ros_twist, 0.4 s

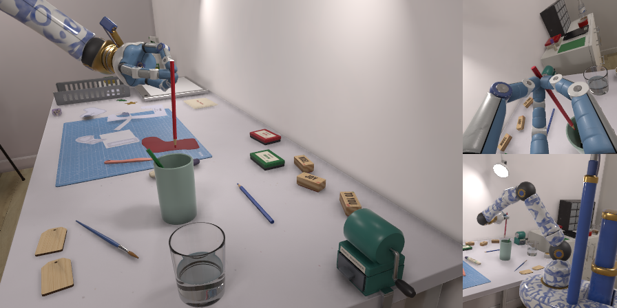R 522 -275 294, -1 -100 -8, -51 7 -85, 0, tips 0 -7 146, 8 4 146, -7 2 146. Camera 99 -801 406, 68 62 -39, 66 -75 -4

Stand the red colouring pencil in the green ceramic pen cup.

twist: {linear: {x: 0.000, y: 0.014, z: -0.059}, angular: {x: 0.00, y: 0.00, z: 0.00}}
gripper: {position: 0.000}
thumb: {thumb_x: 0.000, thumb_y: 0.000, thumb_z: 0.000}
index: {index_x: 0.000, index_y: 0.000, index_z: 0.000}
middle: {middle_x: 0.000, middle_y: 0.000, middle_z: 0.000}
